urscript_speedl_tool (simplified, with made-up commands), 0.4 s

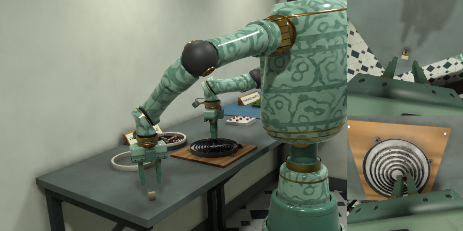R 140 482 1582, 1 100 0, 39 0 92, 11. L -107 483 1145, -1 100 0, 97 1 24, 40. Base. Camera 551, -2 23 97, 100 7 0

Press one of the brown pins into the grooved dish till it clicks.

right: speedl(in_tool([-0.009, 0.000, 0.041, 0.00, 0.00, -0.02]), a=5)
right: rq_move(255)
left: speedl(in_tool([0.000, 0.000, 0.000, 0.00, 0.00, 0.00]), a=5)
left: rq_move(162)
set_base([0.000, 0.000, 0.000])
